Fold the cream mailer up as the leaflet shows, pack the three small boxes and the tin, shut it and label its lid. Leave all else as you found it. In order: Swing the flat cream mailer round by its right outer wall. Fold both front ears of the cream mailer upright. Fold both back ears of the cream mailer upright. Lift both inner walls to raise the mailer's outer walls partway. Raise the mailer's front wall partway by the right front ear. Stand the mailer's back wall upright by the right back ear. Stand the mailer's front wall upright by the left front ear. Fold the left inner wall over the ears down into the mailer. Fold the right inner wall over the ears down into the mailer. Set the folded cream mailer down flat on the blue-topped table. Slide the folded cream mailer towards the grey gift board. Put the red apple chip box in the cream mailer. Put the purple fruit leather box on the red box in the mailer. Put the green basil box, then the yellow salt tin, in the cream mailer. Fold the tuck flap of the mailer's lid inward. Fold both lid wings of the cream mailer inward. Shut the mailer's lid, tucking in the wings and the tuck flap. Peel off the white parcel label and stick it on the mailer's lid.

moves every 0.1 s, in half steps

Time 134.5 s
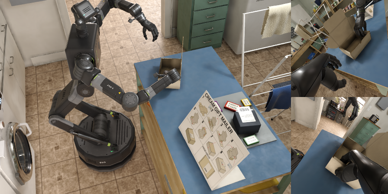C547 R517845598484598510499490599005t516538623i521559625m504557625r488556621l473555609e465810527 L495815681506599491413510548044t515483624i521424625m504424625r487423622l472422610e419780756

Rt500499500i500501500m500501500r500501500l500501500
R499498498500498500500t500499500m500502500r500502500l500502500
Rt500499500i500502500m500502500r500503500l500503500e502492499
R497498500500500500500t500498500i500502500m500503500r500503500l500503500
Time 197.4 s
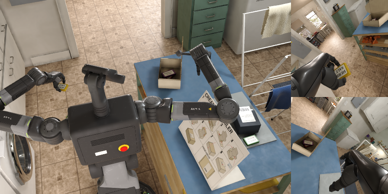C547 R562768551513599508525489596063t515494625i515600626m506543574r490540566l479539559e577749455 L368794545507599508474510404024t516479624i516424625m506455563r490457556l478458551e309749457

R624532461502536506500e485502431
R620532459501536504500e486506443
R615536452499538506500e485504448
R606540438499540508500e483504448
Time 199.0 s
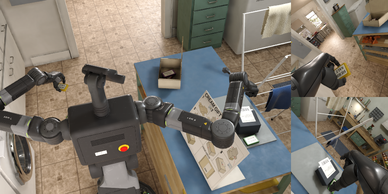C547 R617791513500600500585500553063t515494625i515600626m506543574r490540566l479539559e567751427 L368794545507599508474510404024t516479624i516424625m506455563r490457556l478458551e309749457

R498498504
R496496505
hold
hold
hold
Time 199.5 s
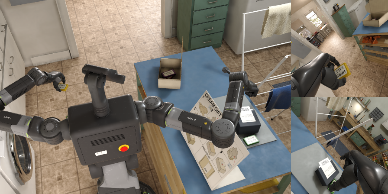C547 R617791514500600500585500553063t515494625i515600626m506543574r490540566l479539559e567751427 L368794545507599508474510404024t516479624i516424625m506455563r490457556l478458551e309749457

R497498502
R498500504
R498504507e501490504
R500508510e501484504
R500510513e500474507
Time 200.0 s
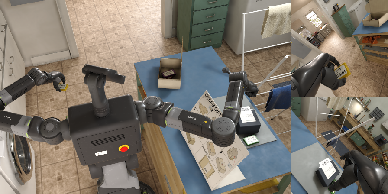C547 R617792515500600500585500553063t515494625i515600626m506543574r490540566l479539559e568749428 L368794545507599508474510404024t516479624i516424625m506455563r490457556l478458551e309749457

R499514516e501466512
R501520517e500458513
R502524516e500454520
R502530516498502501500e501448527
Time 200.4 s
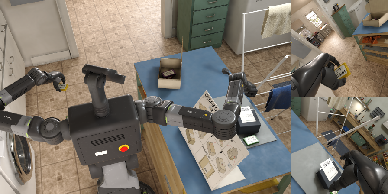C547 R618797518500600500585500553063t515494625i515600626m506543574r490540566l479539559e568741431 L368794545507599508474510404024t516479624i516424625m506455563r490457556l478458551e309749457

R503536513e499446528
R505538509500502503500e498444534
R505542504500504503500e498446540
R506544498500506503500e495444546
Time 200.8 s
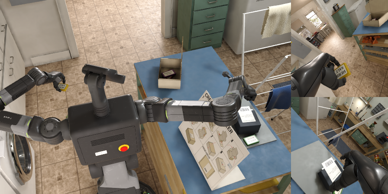C547 R619806519498600499586502551063t515494625i515600626m506543574r490540566l479539559e568730439 L368794545507599508474510404024t516479624i516424625m506455563r490457556l478458551e309749457

R508544491500506503500e495446552
R509544483500506503500e494448558
R510542477500508503500e492452562
R512540470498510501500e491458567
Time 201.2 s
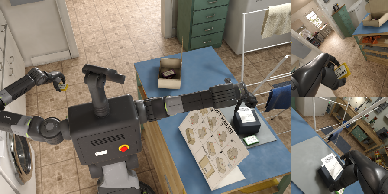C547 R622815515495600499588505547063t515494625i515600626m506543574r490540566l479539559e567719451 L368794545507599508474510404024t516479624i516424625m506455563r490457556l478458551e309749457

R516534465498510501500e491464567
R517528459498508501500e491470567
R519522455501510502500e490476569
R519516453500510500500e491484567
